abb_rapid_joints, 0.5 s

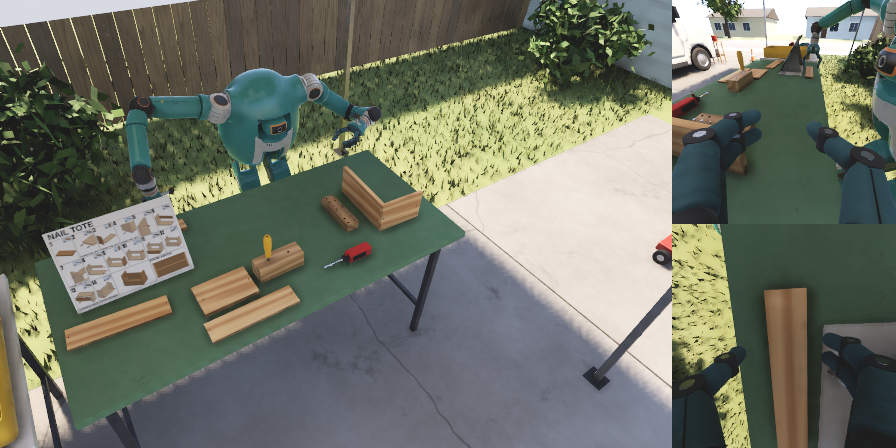R joints 89 115 -100 88 121 -65 -20, 345 -605 73, -1 14 -99, 100 4 0, 84, tips 0 -51 145, 12 50 146, -12 50 147. L joints 10 50 28 125 122 -75 35, 360 231 205, 22 -94 -25, -98 -22 -4, 50, tips 0 34 146, 12 -33 147, -12 -33 147. Torso joints 423. Base. Camera 1851 -784 1359, -60 41 -68, 53 85 5
T_ROB_R: MoveAbsJ [89.2,114.6,-99.6,87.6,121.5,-65.0,-20.4], vmax, fine, tool0;
T_ROB_R: g_MoveTo 84.4;
T_ROB_R: Set_thumb [0.0,-51.3,145.3];
T_ROB_R: Set_index [11.5,50.1,146.4];
T_ROB_R: Set_middle [-11.5,50.2,146.7];
T_ROB_L: MoveAbsJ [9.8,49.5,27.6,124.7,122.1,-74.5,34.8], vmax, fine, tool0;
T_ROB_L: g_MoveTo 49.9;
T_ROB_L: Set_thumb [0.0,34.0,145.6];
T_ROB_L: Set_index [11.5,-33.2,146.8];
T_ROB_L: Set_middle [-11.5,-32.9,147.0];
Set_torso [422.7];
Set_base [0.0,0.0,0.0];

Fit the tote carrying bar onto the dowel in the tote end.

T_ROB_R: MoveAbsJ [85.8,110.5,-101.9,87.6,122.5,-58.1,-20.0], vmax, fine, tool0;
T_ROB_R: g_MoveTo 84.9;
T_ROB_R: Set_thumb [0.0,-51.6,145.3];
T_ROB_R: Set_index [11.5,50.4,146.4];
T_ROB_R: Set_middle [-11.5,50.6,146.7];
T_ROB_L: g_MoveTo 50.2;
T_ROB_L: Set_thumb [0.0,33.8,145.7];
T_ROB_L: Set_index [11.5,-33.9,147.1];
T_ROB_L: Set_middle [-11.5,-33.4,147.2];
Set_base [0.0,0.1,0.0];
